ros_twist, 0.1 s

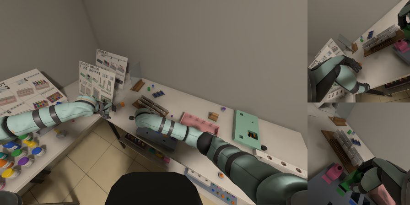R 453 17 106, 1 -1 -100, 90 -44 1, 27, tips 13 18 105, 20 57 105, 5 57 105. L 457 252 179, 0 0 -100, -98 19 0, 43, tips 12 -12 104, 20 -67 105, 6 -67 105. Base. Head 0 45. Camera 94 3 672, 68 0 -74, 0 -100 0

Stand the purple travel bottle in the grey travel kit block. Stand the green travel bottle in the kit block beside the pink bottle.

right_twist: {linear: {x: 0.000, y: 0.000, z: 0.000}, angular: {x: 0.00, y: 0.00, z: 0.00}}
right_gripper: {position: 0.012}
right_thumb: {thumb_x: 0.000, thumb_y: 0.000, thumb_z: 0.000}
right_index: {index_x: 0.000, index_y: 0.000, index_z: 0.000}
right_middle: {middle_x: 0.000, middle_y: 0.000, middle_z: 0.000}
left_twist: {linear: {x: 0.020, y: 0.070, z: 0.003}, angular: {x: -0.06, y: -0.08, z: 0.12}}
left_gripper: {position: 0.043}
left_thumb: {thumb_x: 0.000, thumb_y: 0.000, thumb_z: 0.000}
left_index: {index_x: 0.000, index_y: 0.000, index_z: 0.000}
left_middle: {middle_x: 0.000, middle_y: 0.000, middle_z: 0.000}
cmd_vel: {linear: {x: 0.000, y: 0.000}, angular: {z: 0.00}}
head: {pan: 0.00, tilt: 0.00}
